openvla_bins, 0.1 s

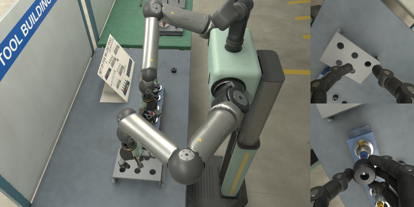R -29 74 1434, 5 67 74, -94 -22 26, 32, tips 0 -23 144, 23 18 145, 0 27 147, -23 15 144. L -95 260 1147, 4 65 76, -90 36 -26, 32, tips 0 26 145, 23 -103 129, 0 -24 146, -23 -102 129. Base. Camera 1346, -5 -66 -75

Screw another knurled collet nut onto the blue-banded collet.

128 130 130 128 128 128 36 128 128 128 128 128 128 128 128 128 128 128 128 128 128 128 128 128 128 65 128 128 128 128 128 128 128 128 128 128 128 128 128 128 128
